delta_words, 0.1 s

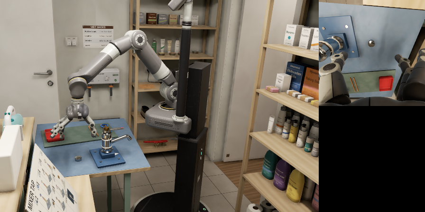R -396 682 1450, -3 100 -1, -95 -4 -30, 138, tips 0 -82 177, 30 124 157, 0 79 178, -30 124 157. Base. Camera 834, 2 33 94, 100 -5 0

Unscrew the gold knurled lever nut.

R right 12 up 45 away 3 cw 13 close 16t500508499i500500500m500489499r500500500 B500500500
